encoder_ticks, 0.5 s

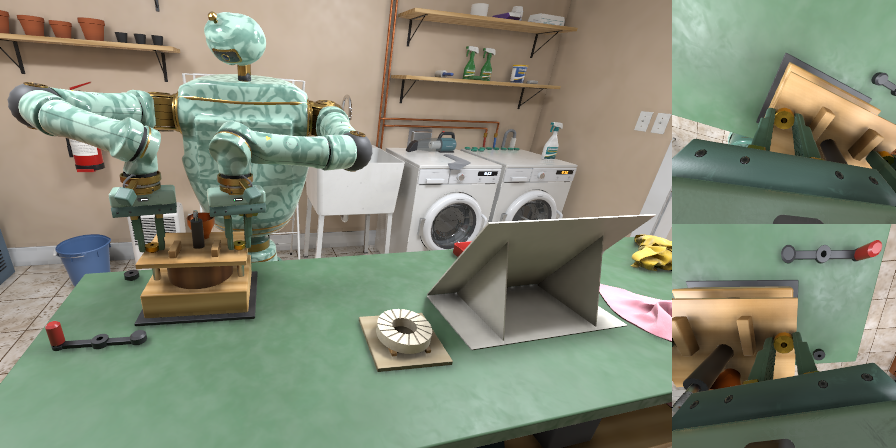R joints 106 37 -102 100 -115 98 19, 496 -171 152, 0 0 -100, 23 -97 0, 25. L joints 90 10 -82 84 121 -118 -54, 493 5 152, 0 0 -100, 22 -97 0, 25. Torso joints 313. Base. Camera 1195 81 493, -90 18 -39, 17 98 6
3251,2472,883,3185,737,3159,2261,25,3076,2167,1118,3008,3429,703,1429,25,313,0,0,2048

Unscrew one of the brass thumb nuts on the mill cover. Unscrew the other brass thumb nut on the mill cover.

3298,2462,820,3185,794,3107,1590,0,3165,2176,999,3011,3454,842,2056,0,313,0,0,2048
